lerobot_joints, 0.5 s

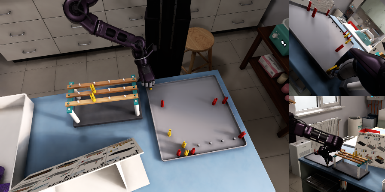R joints 66 41 -120 117 3 -52 89, 393 -64 39, 4 2 -100, 88 48 4, 0, tips 13 30 104, 14 47 105, 6 36 59, -8 34 53, -18 33 48. Torso joints 813. Base. Camera 940 -15 809, -53 -8 -84, -10 99 -3
{"j1.pos": 66.4, "j2.pos": 41.0, "j3.pos": -119.5, "j4.pos": 117.3, "j5.pos": 3.2, "j6.pos": -52.4, "j7.pos": 88.7, "grip.pos": 0, "thumb_x.pos": 12.7, "thumb_y.pos": 30.2, "thumb_z.pos": 104.0, "index_x.pos": 13.5, "index_y.pos": 46.6, "index_z.pos": 105.4, "middle_x.pos": 5.6, "middle_y.pos": 36.2, "middle_z.pos": 59.4, "ring_x.pos": -8.0, "ring_y.pos": 33.6, "ring_z.pos": 53.2, "little_x.pos": -17.9, "little_y.pos": 33.0, "little_z.pos": 48.2, "t1.pos": 812.9, "forward.pos": 0.0, "left.pos": 0.0, "turn_left.pos": 0.0}

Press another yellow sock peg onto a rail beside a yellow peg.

{"j1.pos": 75.8, "j2.pos": 44.6, "j3.pos": -118.4, "j4.pos": 128.3, "j5.pos": 13.2, "j6.pos": -57.5, "j7.pos": 84.7, "grip.pos": 0, "thumb_x.pos": 13.4, "thumb_y.pos": 37.6, "thumb_z.pos": 101.8, "index_x.pos": 14.4, "index_y.pos": 39.4, "index_z.pos": 103.1, "middle_x.pos": 5.5, "middle_y.pos": 36.3, "middle_z.pos": 54.9, "ring_x.pos": -7.9, "ring_y.pos": 34.5, "ring_z.pos": 49.3, "little_x.pos": -17.4, "little_y.pos": 33.0, "little_z.pos": 44.4, "t1.pos": 812.9, "forward.pos": -0.1, "left.pos": 0.0, "turn_left.pos": 0.0}
